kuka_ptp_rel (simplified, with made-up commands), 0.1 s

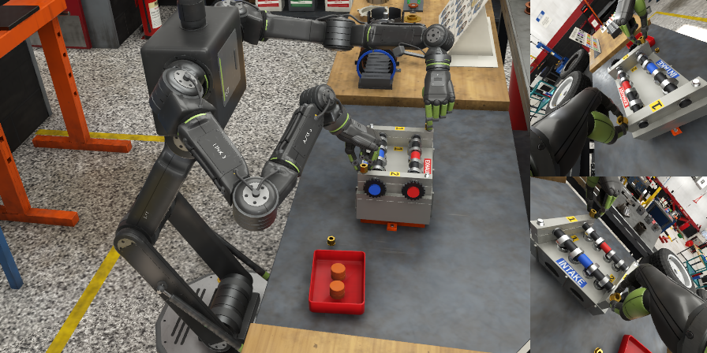R joints 55 40 -58 126 40 -91 54, 448 -108 169, 1 -1 -100, 97 25 1, 4, tips 15 34 124, 15 61 125, 6 45 63, -10 43 56, -22 42 51. L joints 74 23 -60 53 98 -80 -63, 600 110 169, 1 -4 -100, -6 100 -5, 4, tips 17 -34 124, 16 -61 125, 6 -45 63, -10 -43 56, -22 -42 51. Torso joints 462. Base. Camera 560 -1371 1026, -23 79 -57, 97 22 -7

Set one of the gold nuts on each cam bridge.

R: PTP_REL {A1 -0.07, A2 -1.90, A3 -0.17, A4 -0.15, A5 -2.04, A6 -4.41, A7 4.93}
R: GRIP(0.0)
R: SET_thumb({thumb_x -1.0, thumb_y -3.4, thumb_z 1.1})
R: SET_index({index_x -1.2, index_y 6.0, index_z 1.1})
L: PTP_REL {A1 2.20, A2 -3.94, A3 -0.34, A4 -8.60, A5 0.22, A6 -4.34, A7 -8.02}
L: GRIP(0.0)
L: SET_thumb({thumb_x 0.4, thumb_y 5.1, thumb_z 1.1})
L: SET_index({index_x -0.2, index_y -5.0, index_z 1.0})
